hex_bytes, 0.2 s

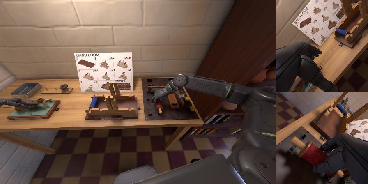R 137 490 374, -1 100 -1, -100 -1 -3, 33, tips 11 20 106, 20 65 108, 3 66 108, -9 34 55, -18 33 50. L -454 304 164, 0 100 0, -18 0 -98, 81, tips 13 10 103, 18 -89 104, 3 -90 105, -11 -90 102, -24 -88 86. Base. Head -14 46. Camera 540, 0 72 70, 100 0 0

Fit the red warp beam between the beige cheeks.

7FE9886EA800800800C5A800800800800800800800800800800800800800800800800800800800800800000800800800800800800800800800800800800800800800800800800800800
